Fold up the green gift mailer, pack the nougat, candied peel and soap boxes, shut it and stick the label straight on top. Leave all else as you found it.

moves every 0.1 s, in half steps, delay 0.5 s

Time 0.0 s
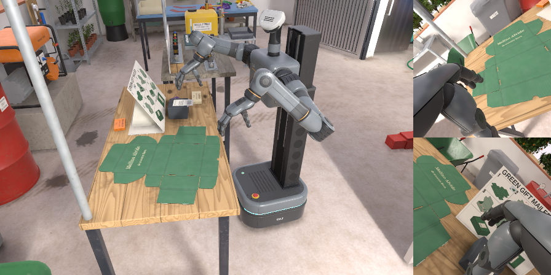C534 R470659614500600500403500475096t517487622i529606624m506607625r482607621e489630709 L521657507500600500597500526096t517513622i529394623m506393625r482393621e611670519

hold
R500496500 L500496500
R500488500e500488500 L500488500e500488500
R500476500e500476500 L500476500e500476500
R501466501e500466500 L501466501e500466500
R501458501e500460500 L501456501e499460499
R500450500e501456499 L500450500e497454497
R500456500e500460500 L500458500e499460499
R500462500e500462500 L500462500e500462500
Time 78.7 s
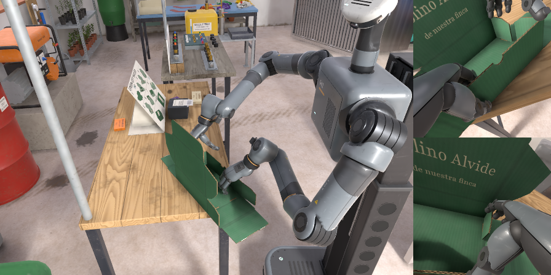C534 R486692506522596481405517474096t517470612i531623612m506624614r480624610e565620578 L518709479499598519597496526022t522455622i527417624m506416624r484414621e566666389

R469492485496510498500m500500499
R472494485497512500500m500501499
R474496481499512499500
R474496481499512499500
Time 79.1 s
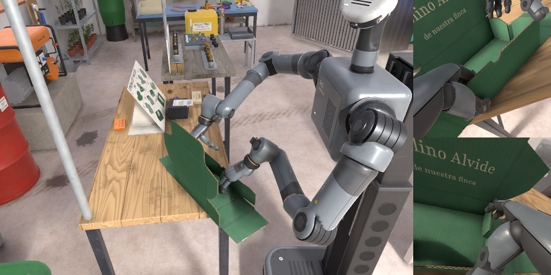C534 R486692506522596481405517474096t517470612i531623612m506624614r480624610e565620578 L518709479498598519597497526018t523451620i527417624m506416624r484411621e566666389

R475496479500510500500
R478496479500510500500
R477496478500510500500
R478494479501510499500
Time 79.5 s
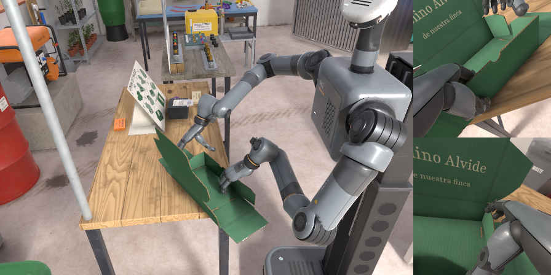C534 R481690503521595476403517482096t517470612i531623612m506624613r480624610e563621576 L518709479498598519597497526017t524451620i527417624m506416624r484411621e566666389

R480492478501510499500
R481492479500508500500
R486498485
R493502495500502500500
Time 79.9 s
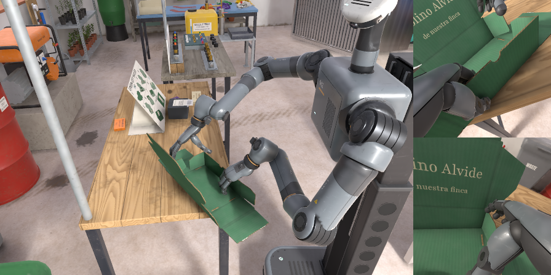C534 R476688498519595474402517490096t517470612i531623612m506624613r480624610e559624573 L518709479498598519597497526017t524451620i527417624m506416624r484411621e566666389

hold
hold
R504506507500498503500
R516510515500496506500
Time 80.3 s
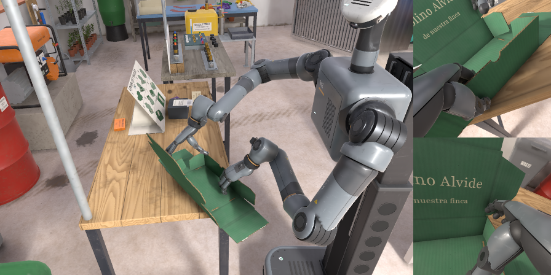C534 R473686494518595473402517496096t517470612i531623612m506624613r480624610e556625569 L518709479498598519597497526017t524451620i527417624m506416624r484411621e566666389

R523512519500494508500
R520514519500494508500
R512522513498498507500
R505528506500500506500
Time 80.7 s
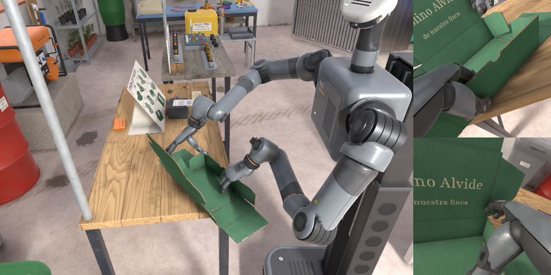C534 R473686494517595473401517496096t517470612i531623612m506624613r480624610e555625569 L518709479498598519597497526017t524451620i527417624m506416624r484411621e566666389

R507526507500500506500e515504508
R512522510498500507500
R515522513498500510500
R514520512500500508500
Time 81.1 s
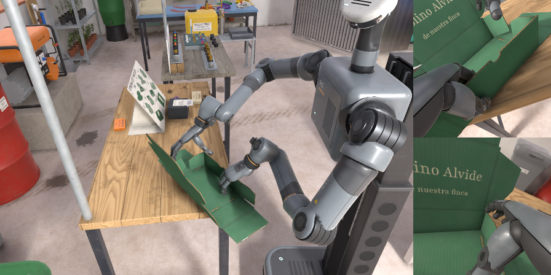C534 R478688498512596473401510493096t517470612i531623612m506624613r480624610e561625574 L518709479498598519597497526017t524450620i527417624m506416624r484411621e566666389

R507514507500500506500
R500508500m500498501
R496506498
hold
